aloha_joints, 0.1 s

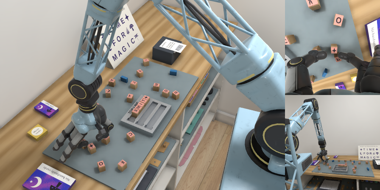R joints 9 47 3 115 -5 17 -55, 639 -62 58, 2 2 -100, 61 79 2, 30, tips 0 -28 158, 30 124 157, 0 25 160, -30 124 157. Torso joints 661. Base. Camera 199 599 996, 26 -69 -67, -94 -35 0
[0.165, 0.822, 0.060, 2.008, -0.086, 0.296, -0.955, 0.20, 0.000, -0.028, 0.158, 0.030, 0.124, 0.157, 0.000, 0.025, 0.160, -0.030, 0.124, 0.157, 0.661, 0.000, 0.000, 0.000]

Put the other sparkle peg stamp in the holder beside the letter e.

[0.166, 0.829, 0.077, 1.997, -0.100, 0.306, -0.976, 0.20, 0.000, -0.028, 0.158, 0.030, 0.124, 0.158, 0.000, 0.026, 0.160, -0.030, 0.124, 0.157, 0.662, 0.000, 0.000, 0.000]
